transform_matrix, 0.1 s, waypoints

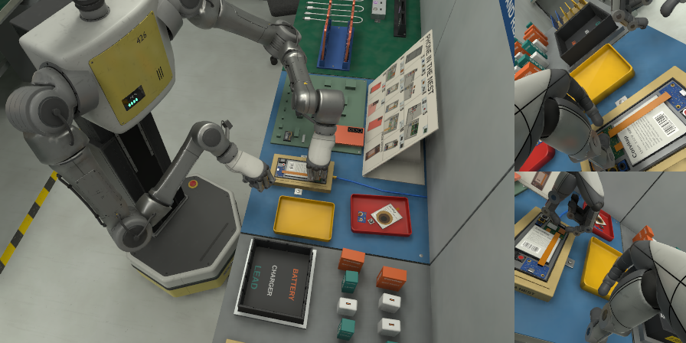R 441 42 874, 11 2 -99, 98 15 11, 9, tips 17 33 122, 18 69 123, 7 47 80, -11 43 71. L 555 178 848, -1 4 -100, -32 95 4, 4, tips 17 -36 122, 18 -66 124, 7 -47 80, -11 -44 71. Base. Camera 821 -463 1860, -34 45 -82, 84 53 -6
right matrix: -0.152 0.983 0.106 0.441 0.988 0.151 0.018 0.042 0.001 0.108 -0.994 0.874; gripper: 0.009; thumb: 0.017 0.033 0.122; index: 0.018 0.069 0.123; middle: 0.007 0.047 0.080; ring: -0.011 0.043 0.071
left matrix: -0.948 -0.319 -0.013 0.555 -0.319 0.947 0.042 0.178 -0.001 0.044 -0.999 0.848; gripper: 0.004; thumb: 0.017 -0.036 0.122; index: 0.018 -0.066 0.124; middle: 0.007 -0.047 0.080; ring: -0.011 -0.044 0.071
base: 0.000 0.000 0.000

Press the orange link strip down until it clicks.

right matrix: -0.152 0.983 0.106 0.441 0.988 0.151 0.017 0.042 0.001 0.108 -0.994 0.874; gripper: 0.008; middle: 0.007 0.048 0.080
left matrix: -0.943 -0.332 -0.006 0.555 -0.332 0.943 0.023 0.180 -0.002 0.024 -1.000 0.852; gripper: 0.001; thumb: 0.018 -0.039 0.122; index: 0.019 -0.061 0.123; ring: -0.011 -0.044 0.072
